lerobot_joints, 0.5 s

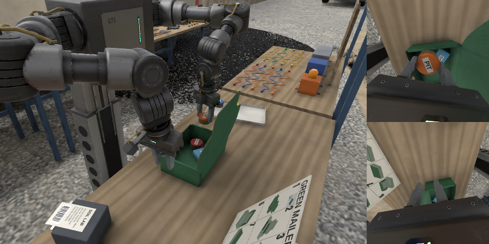R joints 99 48 -105 109 -71 9 61, 495 -288 1028, 0 19 -98, -100 -1 0, 30. L joints 93 14 -111 113 -70 -5 78, 433 105 952, 0 0 -100, 94 -34 0, 53. Torso joints 823. Base. Camera 784 -698 1483, -41 73 -54, 86 50 2
{"right_j1.pos": 99.3, "right_j2.pos": 47.8, "right_j3.pos": -104.6, "right_j4.pos": 109.1, "right_j5.pos": -71.2, "right_j6.pos": 8.8, "right_j7.pos": 61.2, "right_grip.pos": 27, "left_j1.pos": 93.3, "left_j2.pos": 14.1, "left_j3.pos": -110.8, "left_j4.pos": 113.1, "left_j5.pos": -70.2, "left_j6.pos": -4.7, "left_j7.pos": 77.7, "left_grip.pos": 48, "t1.pos": 822.9, "forward.pos": 0.0, "left.pos": 0.0, "turn_left.pos": 0.0}

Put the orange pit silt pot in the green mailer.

{"right_j1.pos": 99.2, "right_j2.pos": 47.7, "right_j3.pos": -104.6, "right_j4.pos": 109.0, "right_j5.pos": -71.2, "right_j6.pos": 8.7, "right_j7.pos": 61.2, "right_grip.pos": 27, "left_j1.pos": 89.3, "left_j2.pos": -2.9, "left_j3.pos": -108.9, "left_j4.pos": 98.7, "left_j5.pos": -71.2, "left_j6.pos": -3.5, "left_j7.pos": 81.2, "left_grip.pos": 37, "t1.pos": 822.8, "forward.pos": 0.0, "left.pos": 0.0, "turn_left.pos": 0.0}
